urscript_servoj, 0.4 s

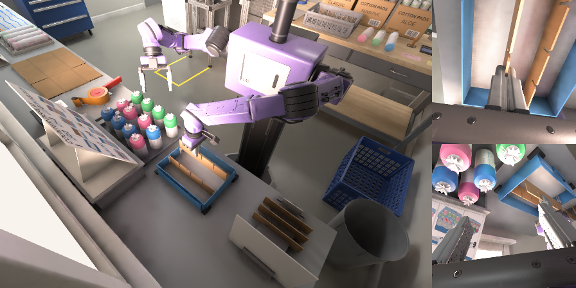R joints 148 117 56 137 -48 -109 19, 374 -334 277, 37 37 -85, -71 70 0, 94. L joints 109 -5 58 86 -46 -70 4, 432 -88 103, 0 -1 -100, 100 -6 0, 2. Torso joints 775. Base. Camera 829 268 808, -53 -35 -77, -59 81 5
servoj([2.5774, 2.0481, 0.9728, 2.3882, -0.8292, -1.9041, 0.3312]) # right
rq_move(0) # right
servoj([1.9035, -0.0825, 1.0064, 1.4959, -0.7944, -1.2212, 0.0630]) # left
rq_move(250) # left
set_torso([0.775])
set_base([0.000, 0.000, 0.0000])

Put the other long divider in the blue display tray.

servoj([2.5783, 2.0446, 0.9700, 2.3858, -0.8305, -1.9017, 0.3307]) # right
servoj([1.8934, -0.0909, 0.9963, 1.4872, -0.8041, -1.2116, 0.0625]) # left
rq_move(255) # left
